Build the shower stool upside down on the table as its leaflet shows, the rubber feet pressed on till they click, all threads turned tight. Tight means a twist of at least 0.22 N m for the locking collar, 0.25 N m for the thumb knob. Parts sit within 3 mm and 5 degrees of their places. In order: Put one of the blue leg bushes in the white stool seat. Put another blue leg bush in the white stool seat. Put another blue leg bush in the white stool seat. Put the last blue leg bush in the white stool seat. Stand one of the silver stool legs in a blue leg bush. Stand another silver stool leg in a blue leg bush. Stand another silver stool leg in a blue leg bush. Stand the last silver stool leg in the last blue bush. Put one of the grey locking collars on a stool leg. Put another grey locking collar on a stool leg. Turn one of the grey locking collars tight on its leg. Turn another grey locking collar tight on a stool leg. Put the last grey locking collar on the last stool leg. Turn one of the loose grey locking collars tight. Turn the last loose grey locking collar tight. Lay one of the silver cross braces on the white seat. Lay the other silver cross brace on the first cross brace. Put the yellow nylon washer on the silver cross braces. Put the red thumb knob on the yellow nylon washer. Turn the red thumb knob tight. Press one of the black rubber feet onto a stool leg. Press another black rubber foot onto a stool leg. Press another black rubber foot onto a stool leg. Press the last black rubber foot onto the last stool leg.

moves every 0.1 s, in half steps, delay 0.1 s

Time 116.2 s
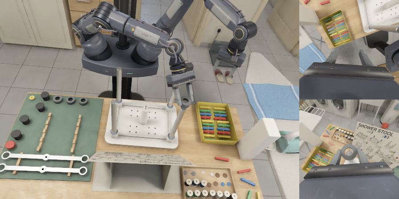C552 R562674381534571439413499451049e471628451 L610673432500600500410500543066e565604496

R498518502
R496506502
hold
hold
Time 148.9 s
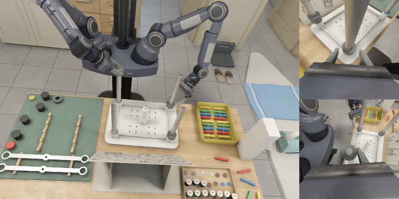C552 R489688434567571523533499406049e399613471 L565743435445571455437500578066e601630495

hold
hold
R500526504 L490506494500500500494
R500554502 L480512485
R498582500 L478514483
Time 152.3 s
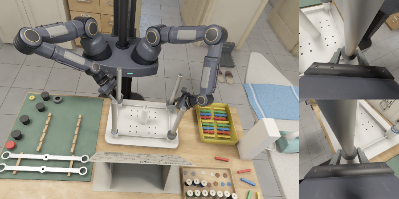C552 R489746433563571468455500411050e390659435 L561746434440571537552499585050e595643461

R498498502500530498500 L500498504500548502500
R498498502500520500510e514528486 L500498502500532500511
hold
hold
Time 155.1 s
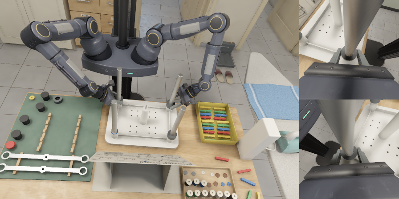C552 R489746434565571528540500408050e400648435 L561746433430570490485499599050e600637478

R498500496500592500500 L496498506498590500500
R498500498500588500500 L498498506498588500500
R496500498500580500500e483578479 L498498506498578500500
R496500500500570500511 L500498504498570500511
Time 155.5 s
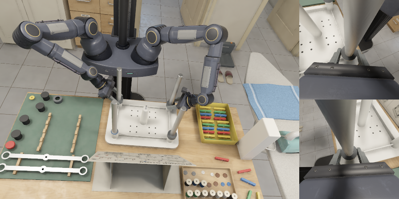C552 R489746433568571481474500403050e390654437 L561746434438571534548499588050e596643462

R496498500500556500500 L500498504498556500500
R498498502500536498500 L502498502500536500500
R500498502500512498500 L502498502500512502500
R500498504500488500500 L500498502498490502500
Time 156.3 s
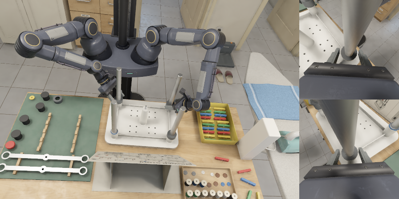C552 R489747433564571470458500409061e389660436 L561746434444571544562500579061e594645459

R500498508500410500500 L498498496500412500500e520468567
R498498508500402500500 L498498494500406500500
R496498508502396500500 L500498494498402500500
R494498508502400502500 L500498496498406500500
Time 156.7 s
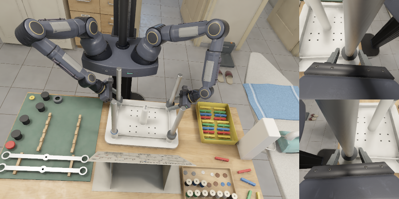C552 R489746434569571515522499402061e397647436 L560746433429571502503500600061e599638473

R494498508500410502486e577518464 L502498498500414500487
R496500506500432500500e565518472 L502498500500434500500
R496500506502456500500 L500498500500458500500
R498498504502476500500 L498498500500478500500
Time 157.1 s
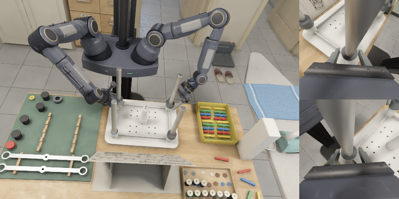C552 R488746435546571553576500435055e411650429 L561747432441571461445500583061e603635489

R498498504500492500500
L498498500498498500496
R500498504500500500496
hold
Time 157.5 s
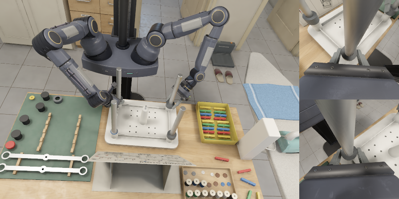C552 R488746435540571558582500443050e414651428 L561746432445571455436500577050e604635493

hold
R500498504500510500500 L498498502500510500500
R500498502500522500500 L498498502500522500500
R500498502500540500500 L496498502500538500500
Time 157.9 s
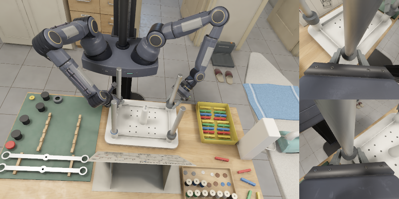C552 R488746435541571557581500442050e413651428 L561746432444571456438500579050e603635492

R502498500500556500500 L496498504498554500500
R502498498500574500500 L496498506498572500500
R502500498500586500500 L496498506498584500500
R500498496500594498500 L494498506498592500500
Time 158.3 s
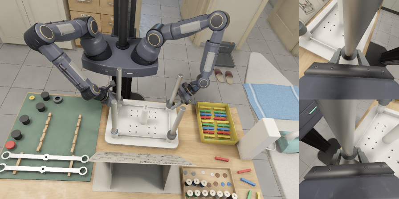C552 R489746435560571537553500415050e404648433 L561747432432571480471500596050e601636482

R498500496500594498500 L494498506498594500500e479530415
R498500496500592500500 L496498506498592500500
R498500496500584500500 L498498506498584500500
R496500498500576500500e481584479 L498498506498576500500
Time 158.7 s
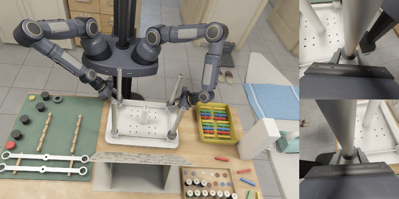C552 R489746433570571490487499401050e391651438 L561747434434571526536500593050e597642465

R496498500500568498511 L498498504500566500511
R496498500500552498500 L500498504500550500500
R498498502500534498500 L500498502498534502500
R500500502500508500500 L500498502498510500500
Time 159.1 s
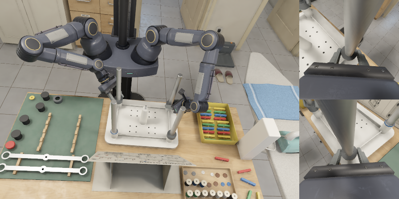C552 R488746433557571458441499419054e391668433 L561747434454571554576499566051e591646454

R502500504500486500500 L498500502500486500500
R502500502500458500500 L498498502500460500500
R502500504500436500500 L498498500500438500500
R502498506500422500500 L498498498500424500500
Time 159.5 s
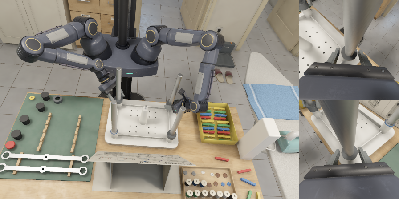C552 R489747433560571463448500415061e390665434 L561747434450571550570500571061e593645456

R502498508500414500500 L496500496500416500500
R500498508500408500500 L498498496500414500500
R498498508500400500500e567460484 L498498496500406500500
R496498508502396500500e579488468 L500498494498400500500
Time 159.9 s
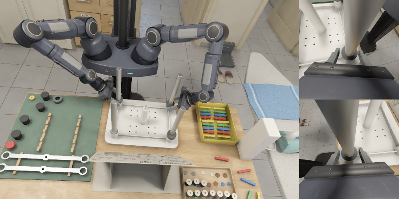C552 R489747434571571503505499400061e394649437 L560747433431571514520500598061e599640469

R494498508502400500500e581508462 L500498496498402500500
R494498508500412502486e575520464 L502498498500414500487
R496498506500434502500e559520474 L500498500500438500500
R496500504500456500500 L500498500500460500500
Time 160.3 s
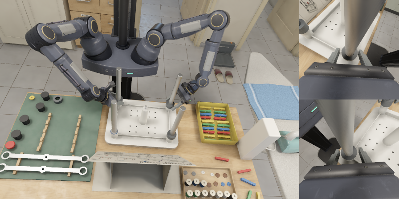C552 R488746435552571548569499427061e409649431 L561747432438571467453500588061e602635487

R498500504500488500500 L498498502498488500500
R500500502500512500500 L498498502500510500500
R502500502500536500500 L496498502500534500500
R502500500500554500496 L496498502500554500496
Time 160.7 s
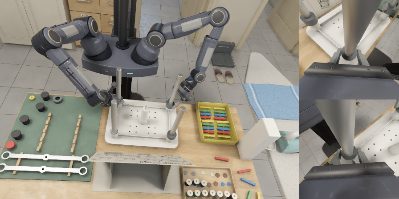C552 R488746435544571555578500438050e413650429 L561747432443571459441500581050e603635491

R502500500500574500500 L496498504498572500500
R502500498500586500500 L496498506498584500500e486518422
R502500498500594498500 L496498506500594500500
R500500496500598498500 L496498508500598500500
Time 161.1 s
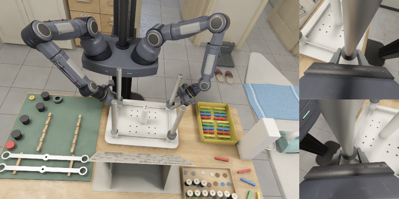C552 R489746434565571528539500408050e401647435 L561747433430571489485500599050e601637478

R498502496500596500500 L496498508498594500500
R496502498502590500500 L498498508500590500500
R496500498502580500500e493578478 L498498506500582500500
R496500500500568500510 L500498504500568502511
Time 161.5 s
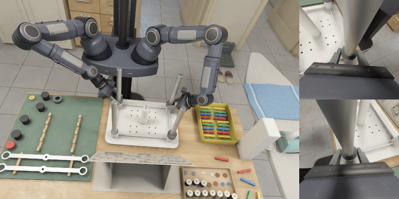C552 R489747433568571479471499404050e389656437 L561747434439571536550500587050e596644462

R498500502500550498500 L502498504500548502500
R500500502502532498500 L502498502500532500500
R500500502502508500500 L500498502498508500500
R502498504500484500500 L500498500498486500500
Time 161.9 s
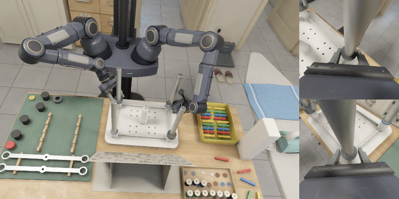C552 R488747433555571455437500422060e393669432 L561747434456570556579500562050e591647453

R502500504500456500500 L498498500500458500500
R502500504500434500500 L496498500500436500500
R502498506500418500500 L496498498500422500500
R500498508500412500500 L496498498500416500500
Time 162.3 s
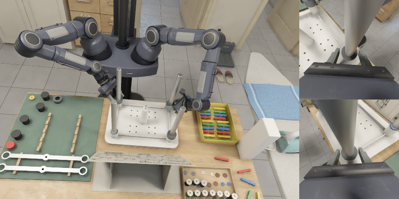C552 R489747433565571472460500408060e390659436 L561747434443571543560500580061e595645459

R498498508500410500500 L498498496500414500500
R496498508500402500500 L500498494498404500500e516466577
R496498508500398500500e571496468 L500498494498400500500
R494498508502402500500 L502498496500406500500
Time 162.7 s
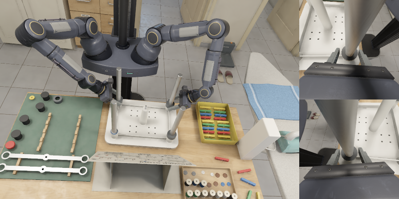C552 R489747434568571517526499403060e397648436 L560747433429571500500500600061e600639474

R496498508502414500487 L502498498500418500487
R496500506500436502500 L500498500500440500500
R498500506500460502500 L500498502500464500500
R498500504500488500500 L498498502498490500500
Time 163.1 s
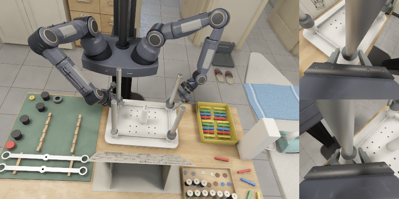C552 R488747435546571554577500436052e411651429 L561747432442571460444500583061e603635489

R500500502500514500500 L498498502498512500500
R500500502500540500500 L498498502500536500496
R502500500500558500496 L496498502500556500500
R502500500500574500500 L496498504498572500500
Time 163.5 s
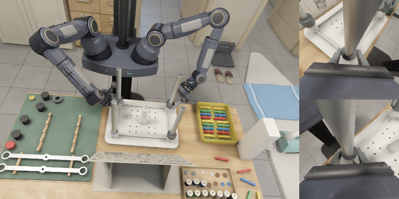C552 R488747435548571551573500431050e409650430 L561747432439571464448500586050e603635488

R502500498500586498500 L496498506498584500500
R500500498500594498500 L496498506498592500500
R500500496502594500500 L496498506498592500500
R498500496502592500500 L496498506498590500500
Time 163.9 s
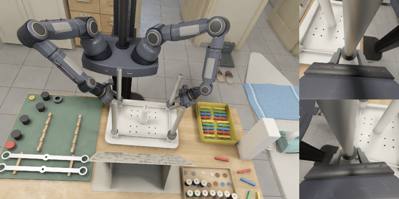C552 R489747434569571515522499402050e396648436 L561747433429571503504500600050e600639473

R496500498502586500500e464566495 L498498506498584500500
R496500500502578500500 L498498504498576500500
R496500500500570500511 L500498504500570500511e468518443
R496500502500552498500 L500498504500552500500
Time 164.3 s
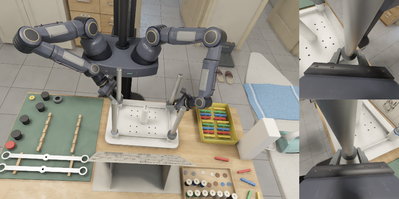C552 R489747433564571471459499409049e389660436 L561747434444571543561499579050e595645459

R498500502502536498500 L500498502498534502500
R500500504502510498500 L500498502498510502500
R502500504500484500500 L500500502500486500500
R500500502500458500500 L498500502500460500500
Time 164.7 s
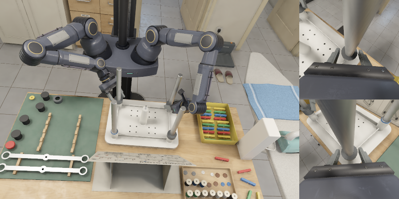C552 R489747433555571455437500422060e393670431 L561747434456571556579501561061e591647454

R502498504500436500500 L496498500500438500500
R502498508500422500500 L496498498500424500500
R502498508500414500500 L496498496500416500500
R498498508500408500500 L498498496500412500500
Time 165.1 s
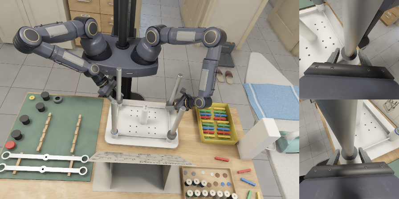C552 R489747433568571481473500404060e390656437 L561747434438571535549500587061e596644462

R496498508500402500500e563464484 L498498494500406500500
R496498508500398500500 L498498494498402500500
R496498508500398500500 L500498496498402500500e512472580
R494500508500408502486 L502498498500412500487
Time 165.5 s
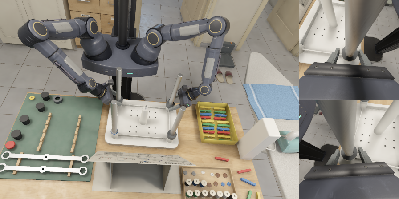C552 R489747434565571528541499409060e401647434 L560747432430571489484500599061e601638478

R494500506502434502500 L502498500500436500500
R498498506502458500500 L502498502500460500500
R498498504500478500500 L498498500500480500500
L498498500500494500496
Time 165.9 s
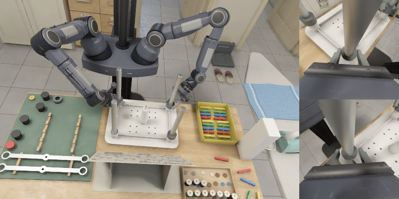C552 R488747435542571557580500440055e413651428 L561747432444571457439500579050e604636491

hold
hold
R498500504500502500496
hold
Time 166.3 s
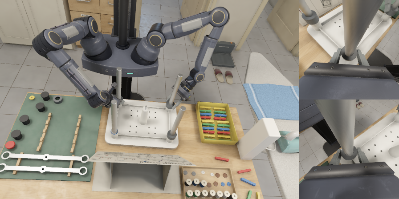C552 R488747435540571558582500443050e414652428 L561747432445571456437500577049e604636492

R498500504500500500500
hold
hold
R498500502500508500500 L498498502500508500500
R500500502500520500500 L498498502500520500500
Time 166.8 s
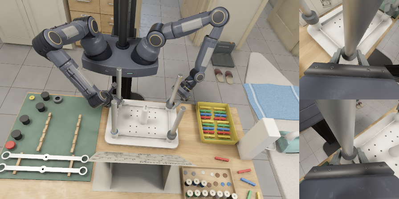C552 R488747435541571558582500443049e414652428 L561747432445571456437500578049e604636492

R500500502500540500500 L498498502498538500500
R500500500500556500500 L496498504498554500500
R502500500500574500500 L496498504500572500500
R502500498500586500500 L496498506500584500500
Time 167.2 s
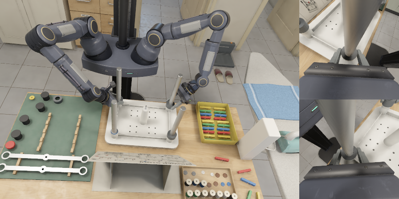C552 R489747435557571541559500419049e407649431 L561747432434571475465500594049e602636485

R500500498500590500500 L496498506498588500500
R500500496500594500500 L496498508498590500500
R498500496500592500500 L496498506498590500500
R496500498500588500500e456576495 L498498506500588500500
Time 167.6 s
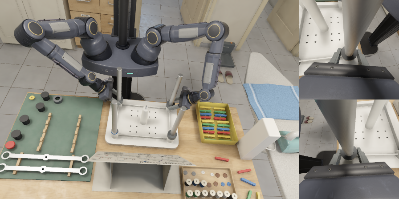C552 R489747434570571497496499400049e394649437 L561747434432571520528500596049e599641469

R496500498500580498500 L498498506500578500500
R496500500500568498511 L500498506500566502511
R496500500500550498500 L500498504500550502500
R498500502502532500500 L500498502500534500500
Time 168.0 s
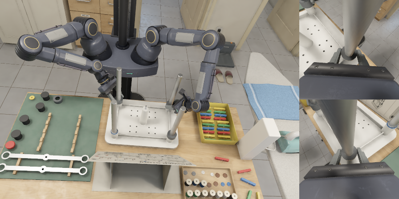C552 R489747433559570460445499417049e389666434 L561747434452570552573500568049e593646457

R500500502502508500500 L500498502498506500500
R502500502500482500500 L498498502500482500500
R502500504500456500500 L498498502500458500500e515488526
R502498506500434500500 L494498500500436500500
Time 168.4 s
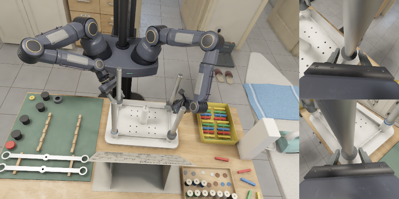C552 R489747433559571461445500417060e391669433 L561747434452571552573500568060e592647455

R502498506500420500500 L496498498498422500500
R500498506500412498500 L498500498498416502500
R498498508500410498500 L498498496500414502500
R496498508500402500500 L498498494500406500500
